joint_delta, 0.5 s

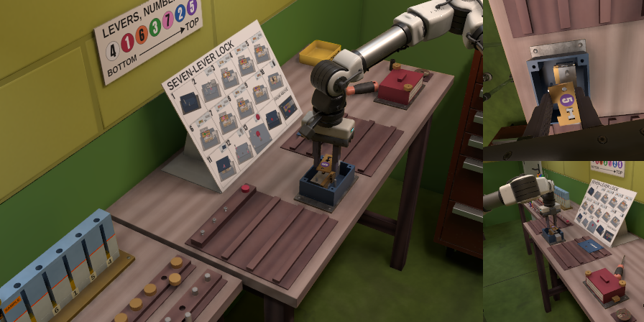R joints 43 107 -97 116 -77 76 149, 663 111 69, -1 0 -100, 98 21 -1, 33. Torso joints 660. Base. Camera 107 1068 882, 52 -61 -59, -78 -63 -4

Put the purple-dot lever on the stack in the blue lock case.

R473499486488499486569467 B500500500
